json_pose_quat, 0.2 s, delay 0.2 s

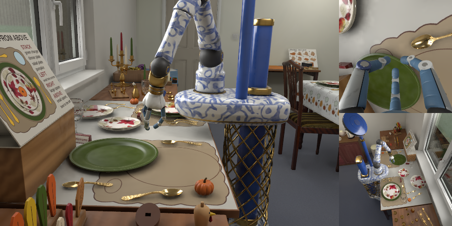R 333 258 90, 16 -20 -97, -62 74 -26, 27, tips 0 -21 146, 19 11 147, -18 11 147. Base. Camera 260 1462 457, 0 -97 -25, -100 0 2
{"arm": {"position": [0.333, 0.258, 0.090], "rotation": [0.042, -0.336, 0.933, -0.123], "gripper": 0.027, "thumb": [0.000, -0.021, 0.146], "index": [0.019, 0.011, 0.147], "middle": [-0.018, 0.011, 0.147]}, "base": [0.000, 0.000, 0.000]}

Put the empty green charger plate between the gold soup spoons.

{"arm": {"position": [0.309, 0.303, 0.084], "rotation": [0.087, -0.465, 0.866, -0.161], "middle": [-0.019, 0.011, 0.147]}}
